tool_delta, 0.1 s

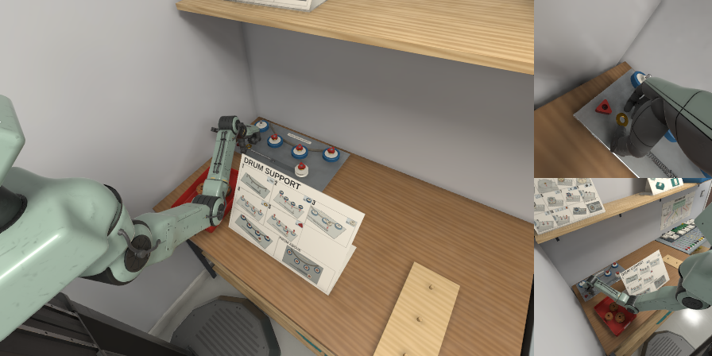R -174 849 931, 0 100 0, 44 0 90, 21, tips 22 28 128, 23 84 130, 8 53 90, -13 48 80. Base. Camera 855, -8 76 65, 99 10 0

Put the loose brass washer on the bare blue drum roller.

R500500500500500500493t500505500i500496500m500500500r500500500 B500500500
